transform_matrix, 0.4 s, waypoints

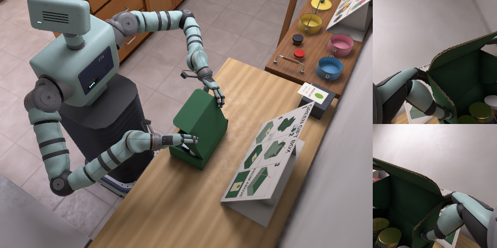R 562 -49 170, 38 58 -72, 81 17 56, 56, tips 12 6 105, 17 76 106, 4 74 105. L 561 145 167, 40 -56 -72, -81 15 -56, 68, tips 14 1 105, 17 -79 106, 4 -79 105. Base. Camera 877 -507 1130, -31 45 -84, 85 52 -4
right matrix: -0.448 0.811 0.376 0.562 0.795 0.168 0.583 -0.049 0.410 0.561 -0.720 0.170; gripper: 0.056; thumb: 0.012 0.006 0.105; index: 0.017 0.076 0.106; middle: 0.004 0.074 0.105
left matrix: -0.427 -0.813 0.397 0.561 -0.812 0.151 -0.564 0.145 0.399 -0.563 -0.724 0.167; gripper: 0.068; thumb: 0.014 0.001 0.105; index: 0.017 -0.079 0.106; middle: 0.004 -0.079 0.105
base: 0.000 0.000 0.000

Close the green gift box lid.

right matrix: -0.457 0.768 0.449 0.544 0.810 0.151 0.567 -0.048 0.368 0.623 -0.690 0.145; gripper: 0.059; thumb: 0.013 0.004 0.105
left matrix: -0.469 -0.763 0.445 0.550 -0.804 0.161 -0.572 0.144 0.364 -0.626 -0.689 0.142; gripper: 0.061; thumb: 0.013 -0.005 0.105; index: 0.017 -0.076 0.106; middle: 0.004 -0.077 0.105
